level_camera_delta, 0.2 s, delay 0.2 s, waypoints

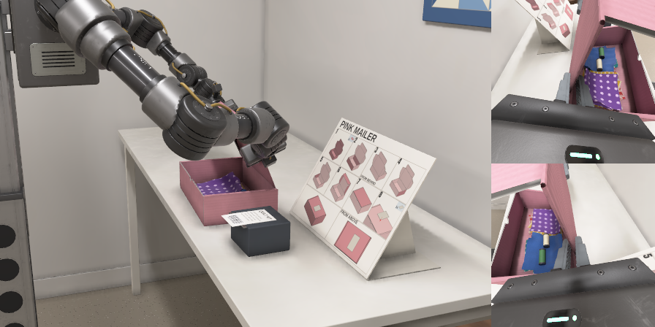R 42 464 1591, -5 49 87, 88 -39 27, 11. L -33 465 1835, 44 49 -75, -88 38 -27, 13. Base. Camera 1412, 0 29 96, 100 -1 0

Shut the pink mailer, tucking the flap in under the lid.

R497504500503500493499 L494504500502500493499 B500500501
